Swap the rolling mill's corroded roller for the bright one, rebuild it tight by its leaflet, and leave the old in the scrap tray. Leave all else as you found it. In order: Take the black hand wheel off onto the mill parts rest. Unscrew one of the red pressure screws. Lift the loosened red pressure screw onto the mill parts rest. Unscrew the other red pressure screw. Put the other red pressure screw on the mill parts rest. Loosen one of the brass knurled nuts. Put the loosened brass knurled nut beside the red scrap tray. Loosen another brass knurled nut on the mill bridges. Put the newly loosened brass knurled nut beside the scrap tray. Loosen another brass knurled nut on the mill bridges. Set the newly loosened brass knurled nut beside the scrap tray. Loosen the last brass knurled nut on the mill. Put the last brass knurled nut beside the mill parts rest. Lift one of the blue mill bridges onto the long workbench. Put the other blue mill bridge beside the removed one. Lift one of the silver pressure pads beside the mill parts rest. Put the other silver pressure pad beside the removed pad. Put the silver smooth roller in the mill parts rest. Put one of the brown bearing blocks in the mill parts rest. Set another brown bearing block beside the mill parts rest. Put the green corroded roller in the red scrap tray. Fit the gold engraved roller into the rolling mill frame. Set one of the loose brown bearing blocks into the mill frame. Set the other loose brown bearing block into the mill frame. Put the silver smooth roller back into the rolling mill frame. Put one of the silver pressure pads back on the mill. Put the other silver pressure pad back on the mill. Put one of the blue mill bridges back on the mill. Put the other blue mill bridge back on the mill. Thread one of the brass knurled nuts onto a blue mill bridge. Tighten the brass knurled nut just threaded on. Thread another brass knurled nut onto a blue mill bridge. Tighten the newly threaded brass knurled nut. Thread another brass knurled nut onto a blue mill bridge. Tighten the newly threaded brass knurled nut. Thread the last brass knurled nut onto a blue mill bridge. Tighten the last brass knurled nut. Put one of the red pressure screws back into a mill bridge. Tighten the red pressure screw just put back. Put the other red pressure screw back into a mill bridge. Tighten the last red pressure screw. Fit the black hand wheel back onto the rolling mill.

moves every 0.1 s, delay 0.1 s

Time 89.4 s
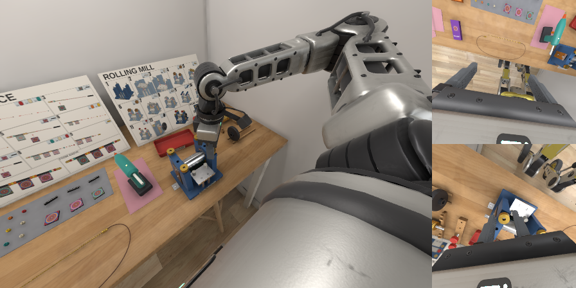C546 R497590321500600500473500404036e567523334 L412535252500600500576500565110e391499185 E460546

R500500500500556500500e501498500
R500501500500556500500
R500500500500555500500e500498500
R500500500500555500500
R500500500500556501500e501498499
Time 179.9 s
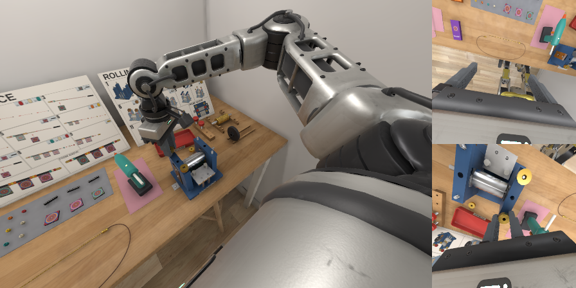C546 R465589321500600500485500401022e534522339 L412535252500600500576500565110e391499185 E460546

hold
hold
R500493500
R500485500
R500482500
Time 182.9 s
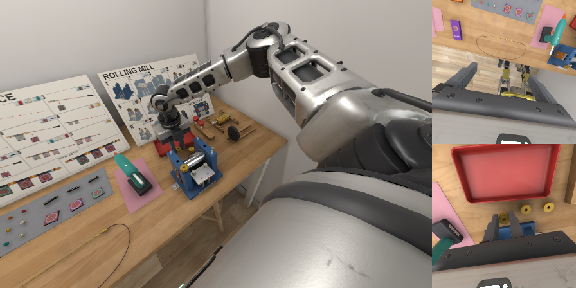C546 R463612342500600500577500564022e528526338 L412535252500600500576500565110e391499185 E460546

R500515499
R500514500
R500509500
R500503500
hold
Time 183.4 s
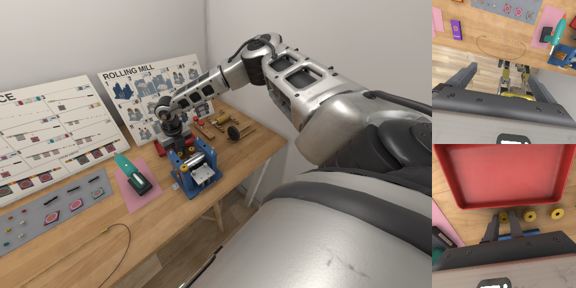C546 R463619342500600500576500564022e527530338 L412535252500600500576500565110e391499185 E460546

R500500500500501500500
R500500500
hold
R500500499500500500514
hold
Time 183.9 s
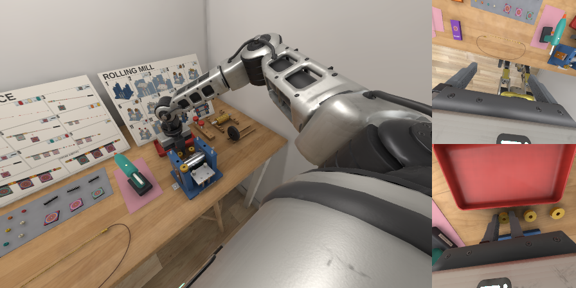C546 R463620342500600500577500564022e527531338 L412535252500600500576500565110e391499185 E460546

R500500500
hold
R500498500
R500489500
R500477500500501500500
R502467497500506500500
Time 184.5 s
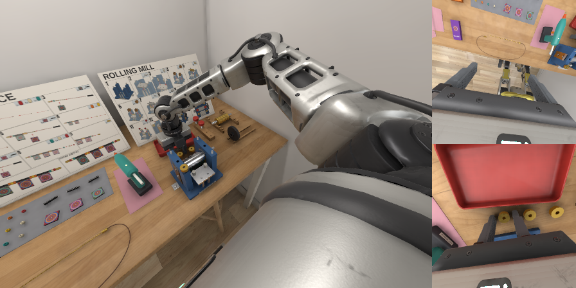C546 R463618342500600500577500564036e527530338 L412535252500600500576500565110e391499185 E460546

R504463492500513500500
R506460486500518500500
R508458480500521500500e512472496
R509459476500524500500
R510462473499525500500
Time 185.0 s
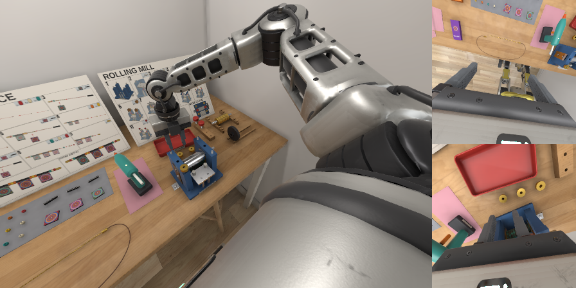C546 R466597336500600501591500542036e534518338 L412535252500600500576500565110e391499185 E460546

R512464471499525499500
R513466469499526499500
R514471465499528500500
R515479462500529500500
R514497463500529500500
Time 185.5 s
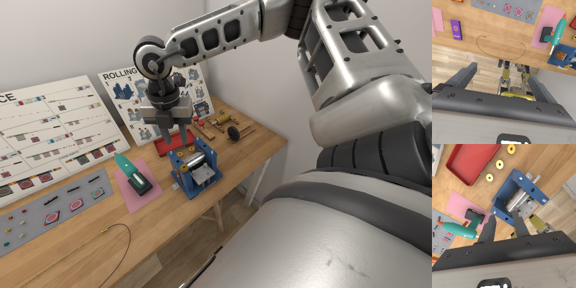C546 R472578319500600500600500494036e541506334 L412535252500600500576500565110e391499185 E460546

R513516467499527499500e495493497
R509529478499521499500e490500500
R504532490499515500500e488507503
R501526497499508500500
R500515499
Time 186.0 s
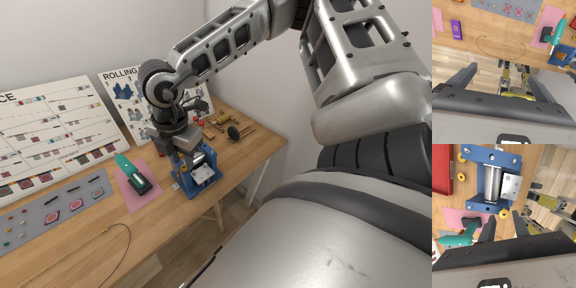C546 R478586305500600500588500453036e538504333 L412535252500600500576500565110e391499185 E460546

R499506500
R500502500
hold
hold
R500500501500477500464
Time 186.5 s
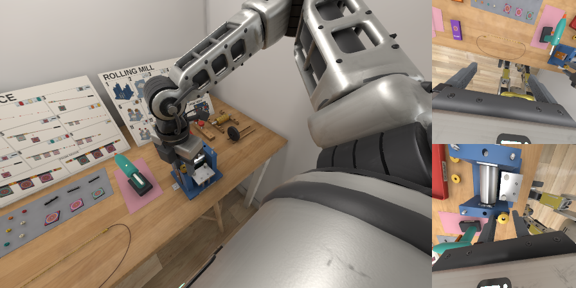C546 R478591305500600500587500451036e537506334 L412536252500600500576500565110e391499185 E460546

R500500501500454500500
R500500501500445500500
R500500501500444500500e501504501
R500500501501445500500
R500500501500445500500
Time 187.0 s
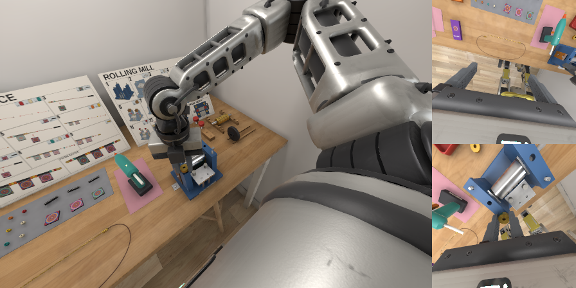C546 R478591305500600500597500524022e537508335 L412536252500600500576500565110e391499185 E460546

R500500500500444500500
R500500500500444500500e501505502
R500500500500445500500
R500500500500445500500e501502501
R500500500500444500500
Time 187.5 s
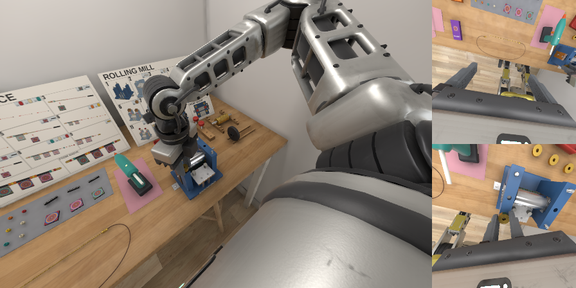C546 R478591305500600500528500596022e538511336 L412535252500600500576500565110e391499185 E460546

R500500500500444500500
R500500500500445500500
R500500500500445500500e501503501
R500500500500444500500
R500500500500444500500
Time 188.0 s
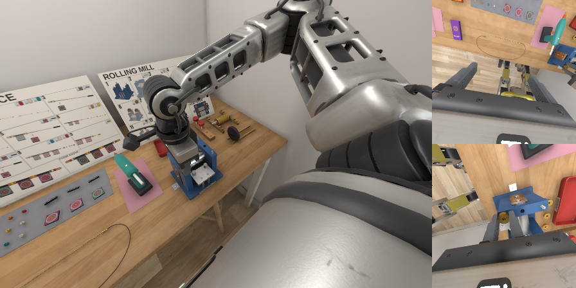C546 R478591305500600500424500565022e539514337 L412535252500600500576500565110e391499185 E460546

R500500500500445500500e501503501
R500500500500445500500
R500500500500444500500
R500500500500444500500e501503501
R500500500500444500500
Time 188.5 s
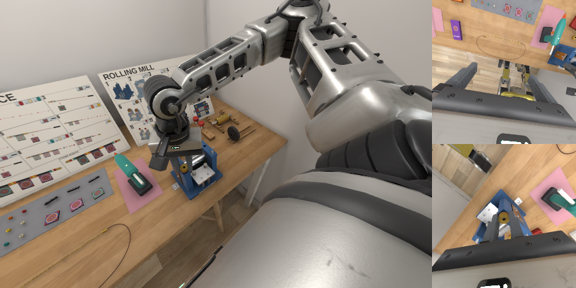C546 R478591305500600500403500477022e539516338 L412536252500600500576500565110e391499185 E460546

R500500500500445500500
R500500500500445500500e502502501
R500500500500444500500
R500500500500444500500
R500500500500448500500e499502500
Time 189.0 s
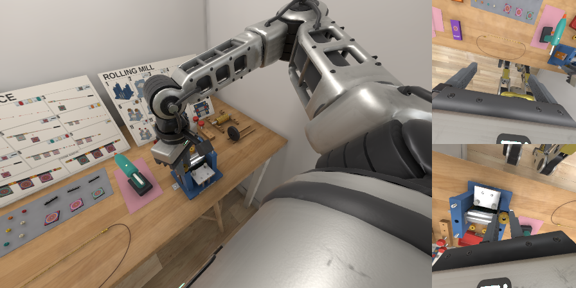C546 R478590305500600500471500404022e540518338 L412536252500600500576500565110e391499185 E460546

R501500500500468500500
R501500500500489500500
hold
hold
R500500500500523500514
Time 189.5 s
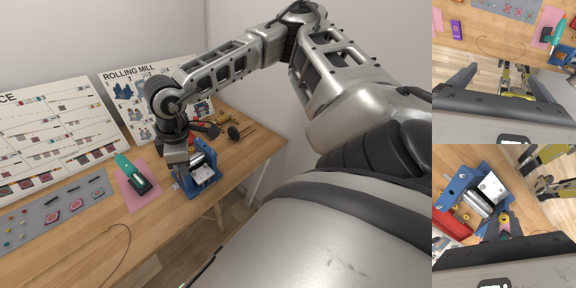C546 R478590305500600500520500402022e540518338 L412535252500600500576500565110e391499185 E460546

R500500500500546500500
R500500500500555500500e499495499
R500500500500556500500
R500499500500556500500
R500500500500555500500e500496499
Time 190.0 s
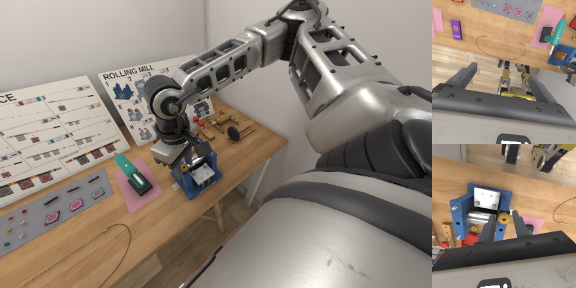C546 R478591305500600500447500415036e540517338 L412536252500600500576500565110e391499185 E460546

R500500500500555500500
R500500500500555500500
R500500500500555500500e499495499
R500500500500556501500
R500499500500556501500
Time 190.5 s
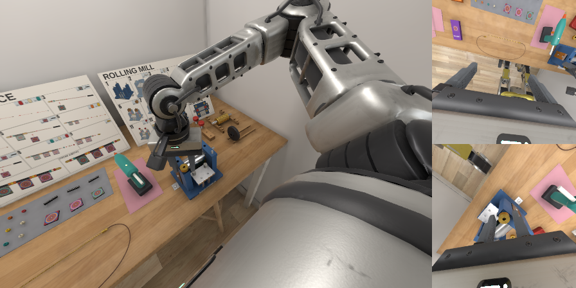C546 R478590305500600500401500513036e539515337 L412535252500600500576500565110e391499185 E460546

R500500500499555500500e500495499
R500500500499555500500
R500500500500556500500
R500500500500556500500e499495498
R500500500500555500500
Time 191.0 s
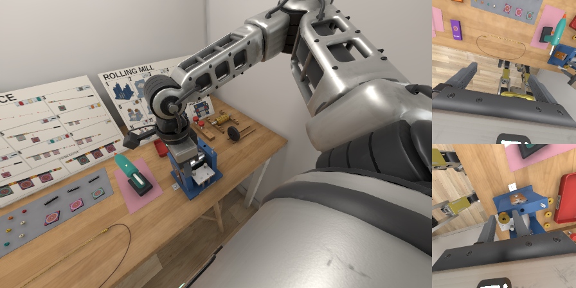C546 R478590305500600500452500588036e539513337 L412536252500600500576500565110e391499185 E460546

R500500500500555500500
R500500500500555500500e498494498
R500500500500556500500
R500500500500556500500
R500500500500555500500e498494498
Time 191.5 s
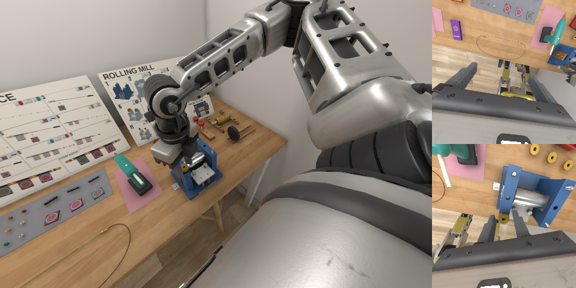C546 R478590305500600500552500586036e538510336 L412535252500600500576500565110e391499185 E460546

R500500500500555500500
R500500500500555500500
R500500500500556500500e498493497
R500500500500556500500
R500500500500551500500
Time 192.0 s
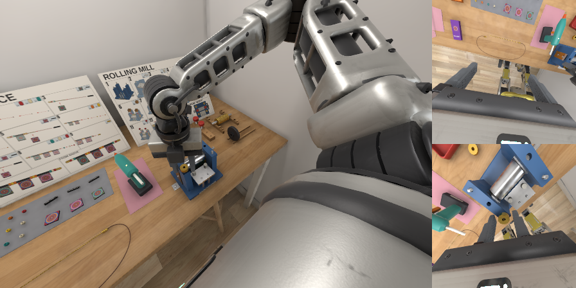C546 R478590305500600500600500498036e538507335 L412536252500600500576500565110e391499185 E460546

R500500500500532500500
R500500500500512500500
hold
hold
R500500500500476500464e500500500
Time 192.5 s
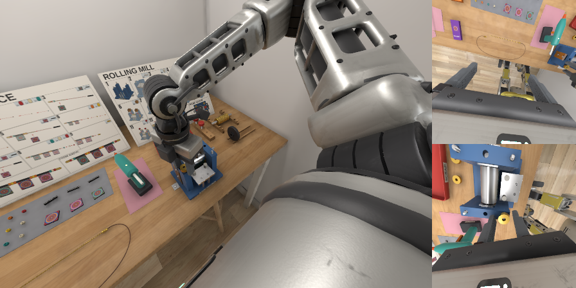C546 R478590305500600500587500450036e537506334 L412535252500600500576500565110e391499185 E460546

R500499500500453500500
R500499500500445500500
R500499500500445500500
R500499500500445500500e501505502
R500499500500444500500
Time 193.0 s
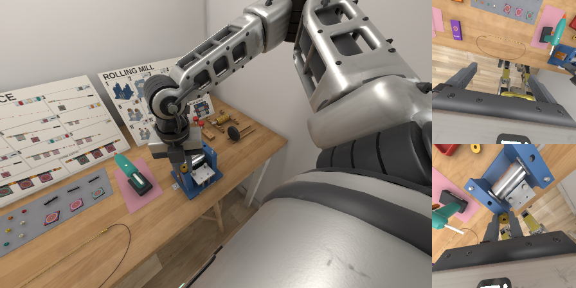C546 R478590305500600500597500524021e538508335 L412535252500600500576500565110e391499185 E460546

R500499500500444500500
R500499500500445500500e501504501
R500499500500445500500
R500499500500444500500
R500499500501444500500e500504501
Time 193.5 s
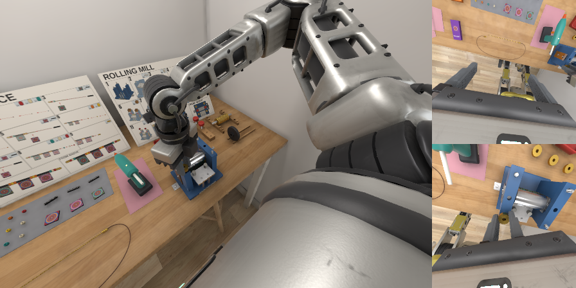C546 R478590305500600500529500596021e539511336 L412536252500600500576500565110e391499185 E460546

R500499500501445500500
R500499500500445500500
R500499500500444500500e501503501
R500499500500444500500
R500500500500444500500
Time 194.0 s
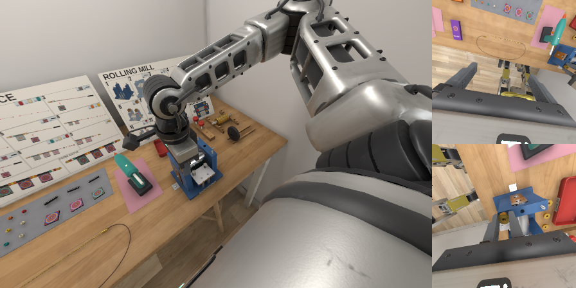C546 R478590305500600500424500565021e539514337 L412536252500600500576500565110e391499185 E460546

R500499500500445500500e502502501
R500499500500445500500
R500499500500444500500
R500499501500444500500e502503501
R500499500500445500500
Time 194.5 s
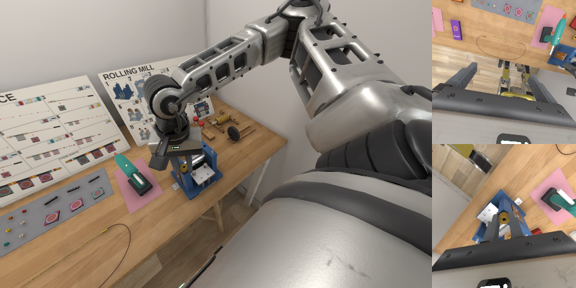C546 R478590305500600500403500477021e540516338 L412536252500600500576500565110e391499185 E460546

R500500500500445500500
R500500500500444500500e499501500
R500499500500444500500
R500499500500445500500
R500499500500448500500
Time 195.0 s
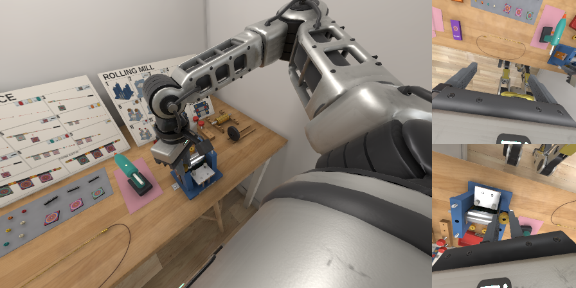C546 R478590305500600500471500404021e540518338 L412535252500600500576500565110e391499185 E460546

R500499500500467500500e500500500
hold
hold
hold
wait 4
R500499500500523500515
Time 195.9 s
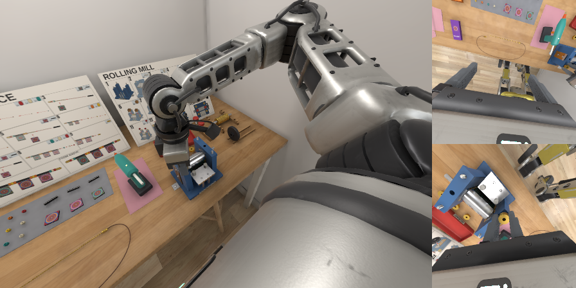C546 R478590305500600500520500402021e540518338 L412535252500600500576500565110e391499185 E460546

R500499500500546500500
R500499500500555500500e500495499
R500500500500555500500
R500500500500555500500
R501500500500556500500e501495499
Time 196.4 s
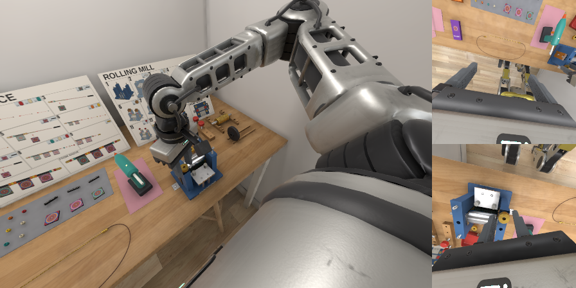C546 R478590305500600500439500421036e540517338 L412536252500600500576500565110e391499185 E460546

R501500500500556500500
R500500499500555500500
R500500500500555500500e499496499
R500500500500556500500
R500500500500556501500
